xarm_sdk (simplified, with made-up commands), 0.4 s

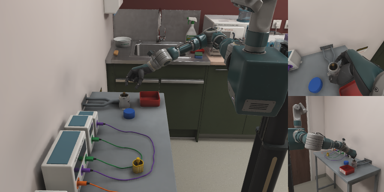R 547 -280 129, 32 54 -77, 86 -50 1, 32, tips 15 14 124, 15 80 125, 6 44 74, -10 40 66, -21 39 59. Base. Camera 353 921 685, 9 -89 -45, -99 -11 2
arm.set_servo_cartesian([546.6, -280.4, 129.3, 179.5, -39.2, 60.1])
arm.set_gripper_position(286)
arm.move_thumb(15.1, 14.3, 124.3)
arm.move_index(15.4, 79.5, 125.5)
arm.move_middle(6.2, 43.7, 74.3)
arm.move_ring(-9.6, 40.1, 66.4)
arm.move_little(-21.2, 39.2, 59.5)
base.move(0.0, 0.0, 0.0)

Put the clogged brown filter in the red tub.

arm.set_servo_cartesian([547.4, -312.5, 127.0, 179.6, -48.3, 47.2])
arm.set_gripper_position(288)
arm.move_thumb(15.1, 14.0, 124.4)
arm.move_index(15.4, 79.7, 125.5)
arm.move_middle(6.5, 43.7, 74.6)
arm.move_ring(-9.6, 40.2, 66.6)
arm.move_little(-20.6, 39.3, 59.5)
base.move(0.1, 0.0, 0.0)
